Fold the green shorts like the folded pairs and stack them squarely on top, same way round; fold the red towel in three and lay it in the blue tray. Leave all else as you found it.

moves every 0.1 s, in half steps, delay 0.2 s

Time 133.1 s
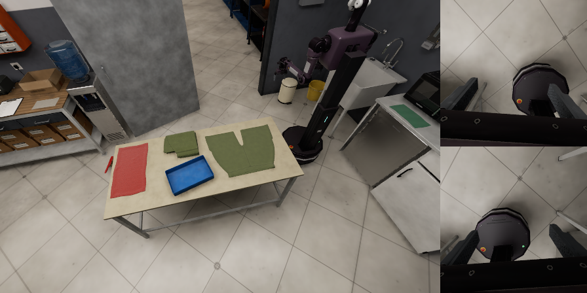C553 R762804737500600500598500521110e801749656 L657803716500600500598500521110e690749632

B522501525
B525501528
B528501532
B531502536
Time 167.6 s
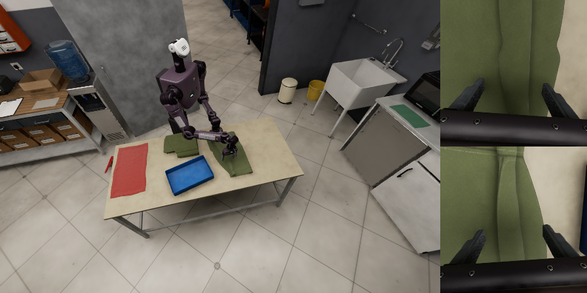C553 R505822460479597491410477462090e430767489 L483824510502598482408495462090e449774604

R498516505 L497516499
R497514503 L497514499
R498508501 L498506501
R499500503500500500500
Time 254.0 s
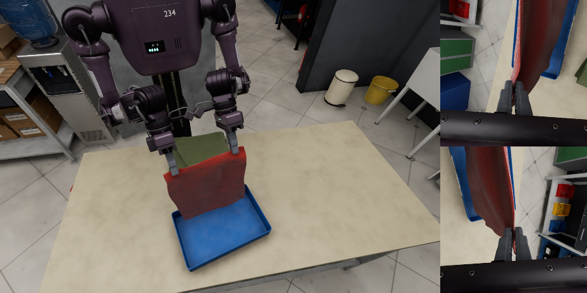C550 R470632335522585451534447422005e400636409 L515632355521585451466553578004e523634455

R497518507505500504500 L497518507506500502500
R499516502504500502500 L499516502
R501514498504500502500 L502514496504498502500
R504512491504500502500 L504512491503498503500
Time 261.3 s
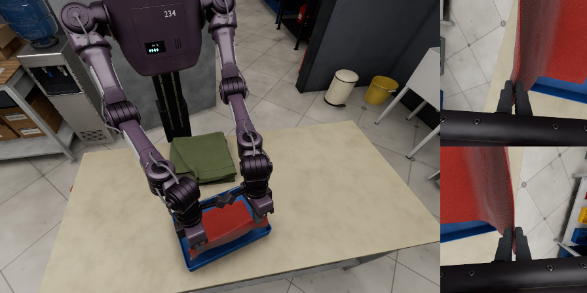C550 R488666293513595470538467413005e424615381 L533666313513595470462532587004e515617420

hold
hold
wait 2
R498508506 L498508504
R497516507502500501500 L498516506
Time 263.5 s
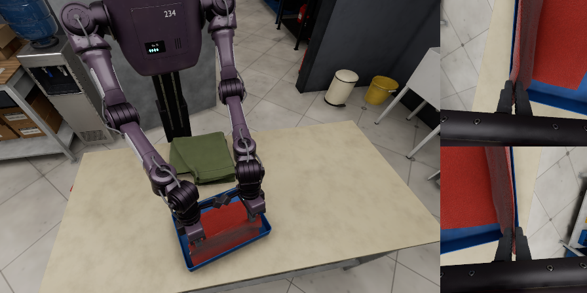C550 R485681300513595472538469413005e420621386 L530681320512595472462531587004e512623426

R493504517 L494506515
R493504517 L496504516
R493504517 L492504519
R491502518 L492502519
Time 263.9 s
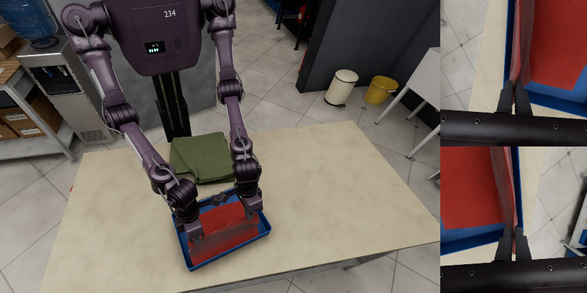C550 R484682303513595472538469413005e418623387 L529682322512595472462531587004e512625428

R490502520 L492502519
R490502520 L492502520
R492502519 L492502520
R492502519 L492502519
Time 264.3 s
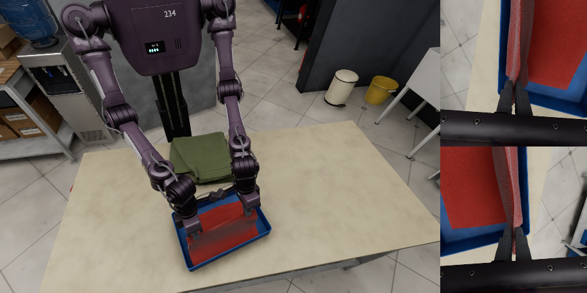C550 R483684307513595472538469413005e415626391 L527684326512595472462531587004e512628433

R492504519 L492504519
R492504520 L492506520
R492504519 L492506519
R491508518 L492506519
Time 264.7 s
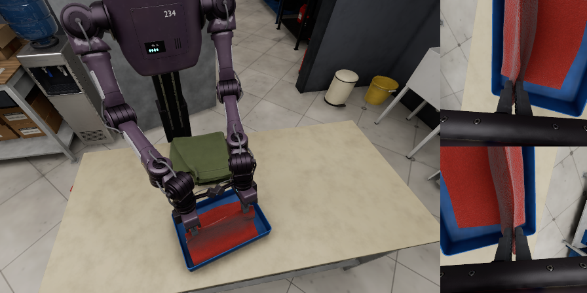C550 R481685310513595472538469413005e413628394 L525685330512595472462531587004e511630437

R491510516 L492508519
R491512518 L493512517
R493514517e500504511 L493516517
R493516517 L493516517
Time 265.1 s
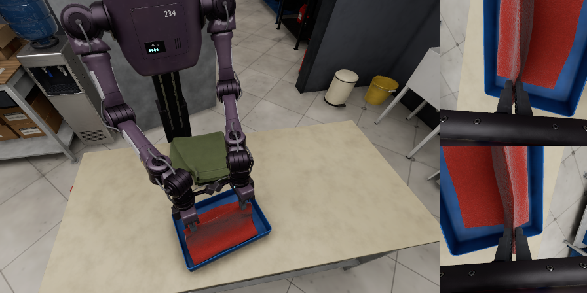C550 R480687314513595472538469413005e411630396 L524686333512595472462531587004e511631440

R493518517 L493518517
R492518514 L493518517
R495512511 L495510511
hold
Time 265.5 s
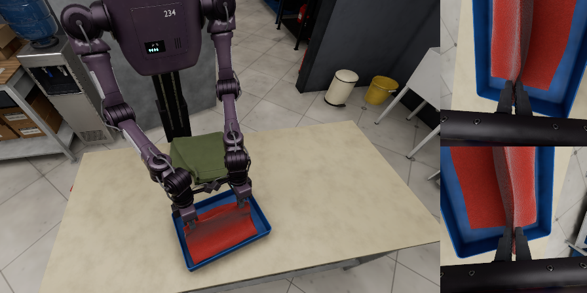C550 R478690317513595472538469413005e409631399 L523690336512595472462531587004e511632443

hold
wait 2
R500496500 L499498502
L500498500
hold
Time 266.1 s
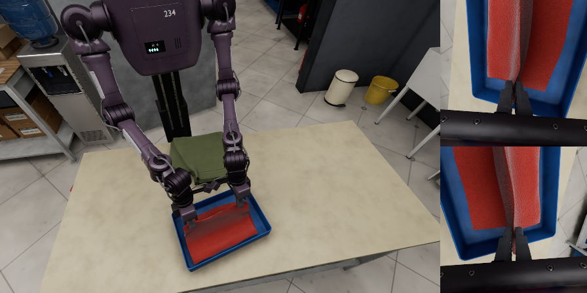C550 R478692318513595472538469413005e409632399 L522692337512595472462531587004e511633444

hold
hold
hold
R498504506 L497504507
R496508509498500499500 L495508511498500499500
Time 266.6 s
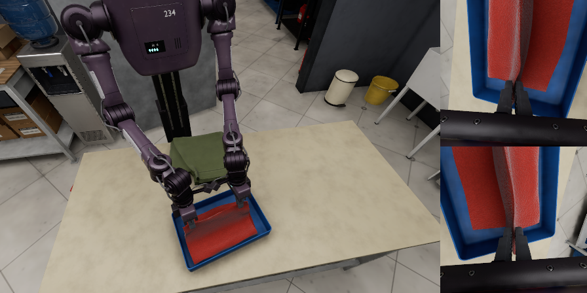C550 R478692318513595472538469413005e409632399 L522692337512595472462531587004e511633443

R493512512 L495512513
R493512512496500498500 L495514513496500498500
R494516515496500498500 L495514513
R494518515496500498500 L494516515496500498500
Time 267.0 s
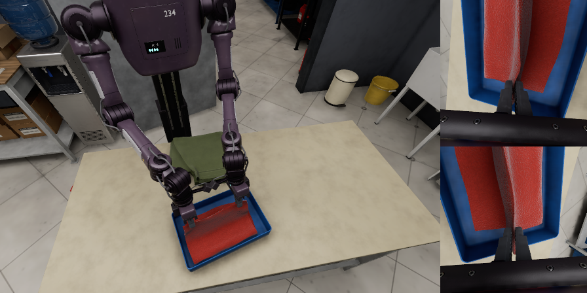C550 R477694319513595471538468413005e407632400 L521694339513595470462532587004e511634445

R494518515496500498500 L494520515496500498500
R494520515494500498500 L494522515496500498500
R494522515494500498500 L493522517494500498500
R492522514494500498500 L494520515494500498500
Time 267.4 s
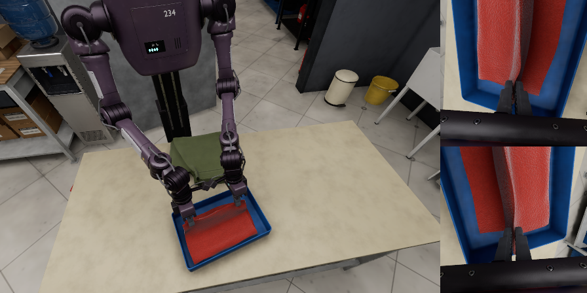C550 R476699323515593467537464414005e403634403 L520699342514593467463536586004e511635450

R493522517494500498500 L494522515494500498500
R492522514494500498500 L494524515494500498500
R495522513494500498500 L495522513495500496500
R495522511494500498500 L495520513494500498500
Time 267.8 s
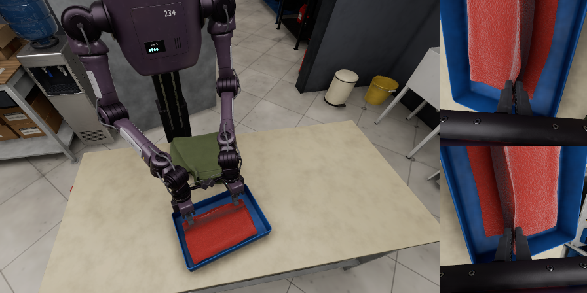C550 R474705326516592463537460416005e399635405 L519705345516592463464540584004e511636454

R495520511494500498500 L495520511494500498500
R494518510494500498500 L497518512494500498500
R495518511494500498500 L496516509494500498500
R496516509 L496516509494500498500e492502503
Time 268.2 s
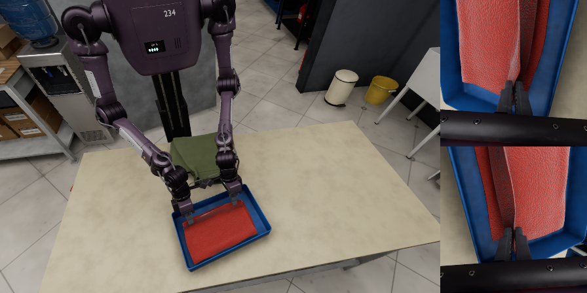C550 R474709328518590460536456418005e397635406 L518709347517590460464544583004e512636457

R497512507496500498500 L497514507e493502501
R498510506 L498510506496500498500e498502499
R497506503498500499500 L499504502
hold
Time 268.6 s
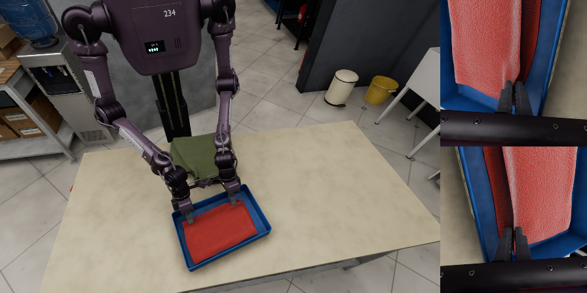C550 R473713329518589457535454419005e396635407 L517713348518589458465546582004e511637458

hold
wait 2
R498498504502500501500 L498498504502500501500
R498498506506500502500 L498498506504500502500
R498498506507500503500 L499498508507500503500
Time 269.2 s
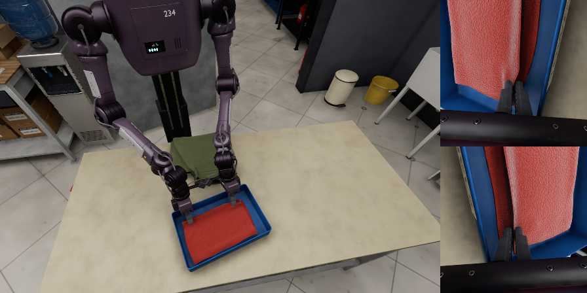C550 R473713329518589458535454419005e396635407 L517713348518589458465546582004e511637458

R497496507509500504500 L499498508509500504500
R498496510511500505500 L497498507509498504500
R497498507511500505500 L497498507509500504500
R495498507509500504500 L497498507509500504500
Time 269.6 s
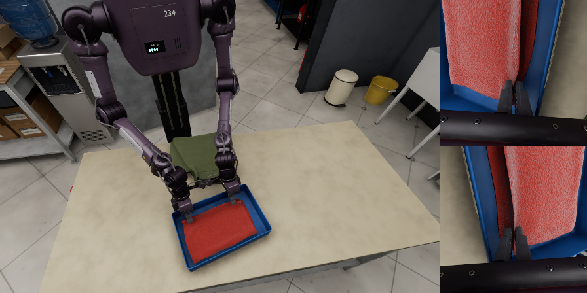C550 R472713330516591463536460416005e397635407 L517713349516591463464541584004e511637457

R497498507506500502500 L497498507507500503500
R500498504504500502500
L498500504502500501500
R499498502
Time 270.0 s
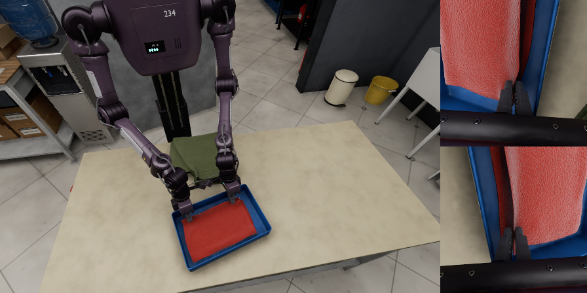C550 R472713331514594468537465414005e399635407 L516712350514594468463535586004e510637456

hold
R497500501500500500509 L501500503502500501510
hold
R499498502
hold
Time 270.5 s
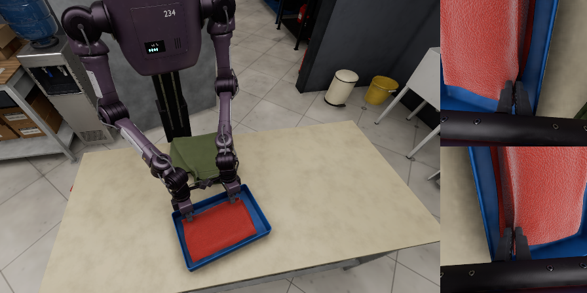C550 R472713331514594469537466414005e400635407 L516713351514594469463534586004e510637456

hold
hold
R499498502500500500505 L499498502500500500505
R500498500 L500496500
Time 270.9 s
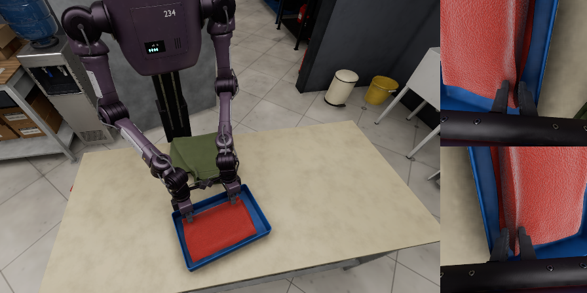C550 R472713331514594469537466414014e400635407 L516713351514594469463534586014e510637456

R501498498500500500504 L501496498500500500505
R502496496 L502496496
R502494494498500499504 L502496494498500499504
R503494493 L503494493
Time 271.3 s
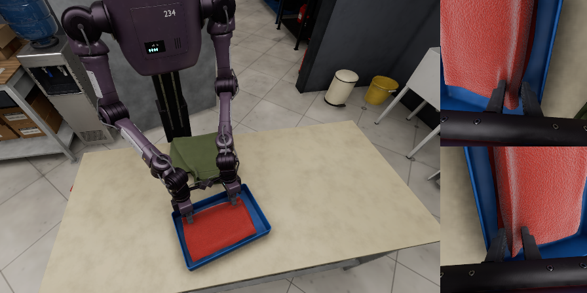C550 R472713331514594469537466414023e400635406 L517712350514594469463534586024e510636455

R503496493500500500503 L503494493
R502496494 L502496494
R501496498 L502498496
hold
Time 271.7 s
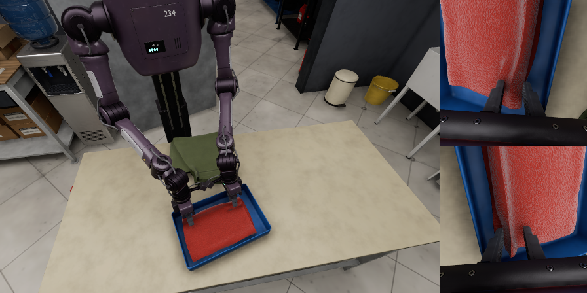C550 R473712329514594469537466414030e401635405 L517712348514594468463535586028e510636453

R500496500 L499496502500500500503
R499494502 L498492504
R498490504 L498488504502500501500
R498484506502500501500 L498484506
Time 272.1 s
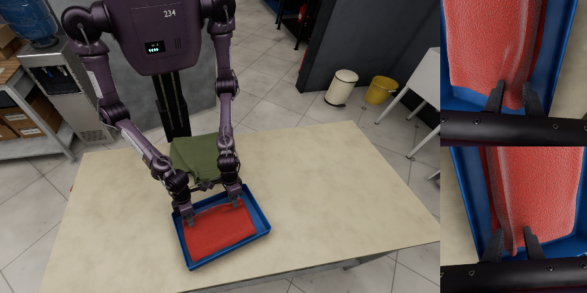C550 R473711328514594469537466414030e401635405 L518711348514594468463534586028e510636453

R498478506 L498478506502500501500
R497474507501500503500 L497476507
R495472507503500503500 L498472506502500501500
R498470506 L498472506504500502500
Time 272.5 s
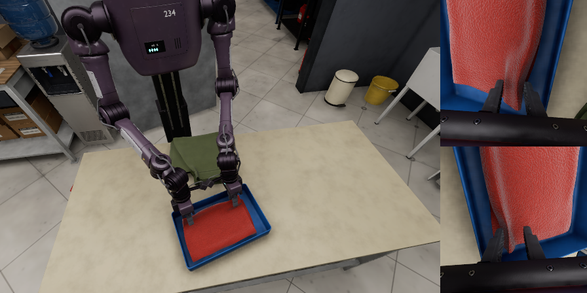C550 R473708329514594470538467413030e400635406 L517707349513594470463533587031e510636455

R500470506502500501500 L500470506
R498472506 L498470506502500501500
R498470506502500501500 L498468506502500501500
R498466506504500502500 L498466506502500501500
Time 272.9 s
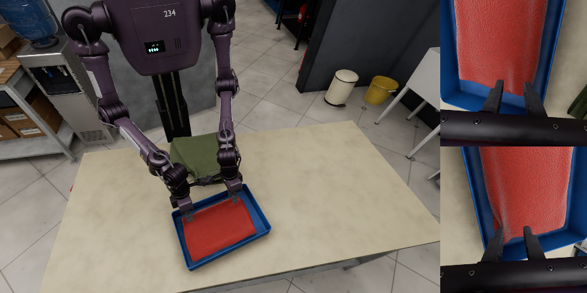C550 R472701330512595472538469413030e400635407 L517701350512595472463531587031e510637456

R498462504 L500464506504500502500
R498462504502500501500 L498462504
R498460504 L497460503
R498456506502500501500 L498458504502500501500
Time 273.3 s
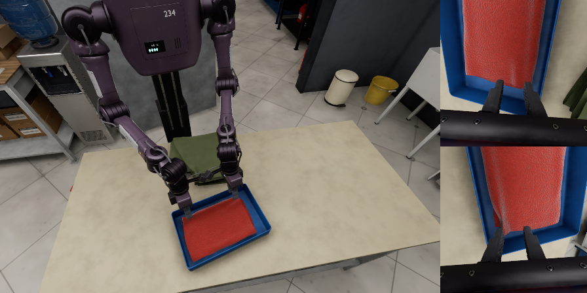C550 R472694331512596473538471412030e400636408 L517694350512596473462529588031e510637456

R498458506 L500458506
R498474504502500501500 L498472504
R499492502
hold
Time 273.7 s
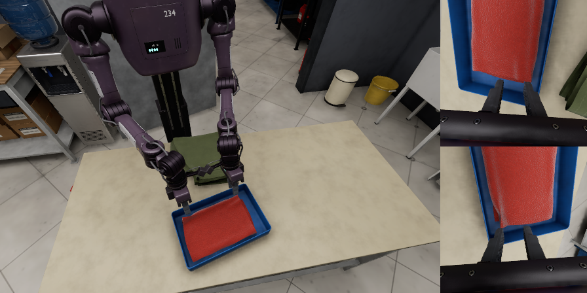C550 R472686332511596474538472412030e401636409 L516686351511596474462528588031e510637456

hold
R485496505500502500506 L508496512500500500505
R471492508500502500513 L517492526500500500513
R459492511 L523492538
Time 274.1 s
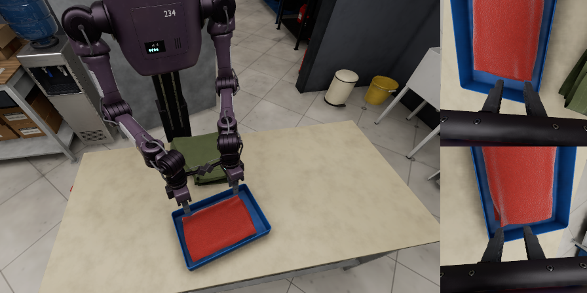C550 R472685331511596475539473412030e402636409 L516685351511596475462528588031e510637456

R454490512500500500523 L526490541502500501522
R448490511 L532490543
R443490511502500501519 L535490547500502500526
R441490513 L537490552
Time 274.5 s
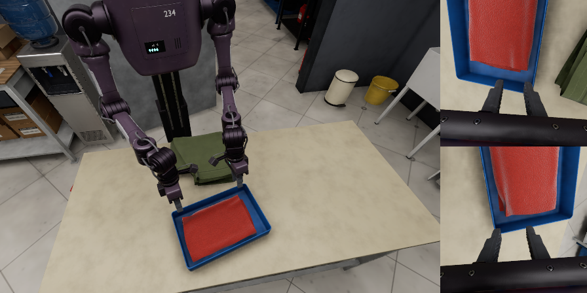C550 R464683333511596475538473411046e398637415 L521683358511596475462527588038e510638462

R438488514502502501511 L538488555502500501512
R435486517 L540486555
R433486516502500501511 L540486555502500501511
R434488514501500503500 L542488556
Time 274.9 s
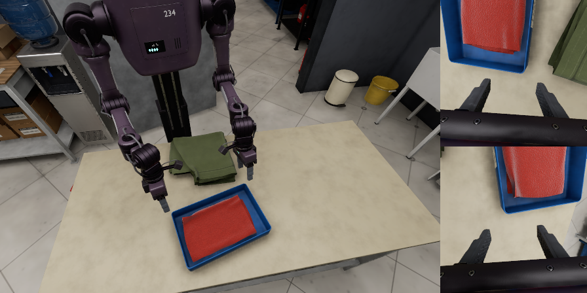C550 R451681336511597476537474411076e396638423 L530681369510596476463527589076e506638471

R436490513501502503510 L540488555502502501509
R439490512 L537488552
R443488511500500500508 L534490549503500499508
R448488511 L533490546
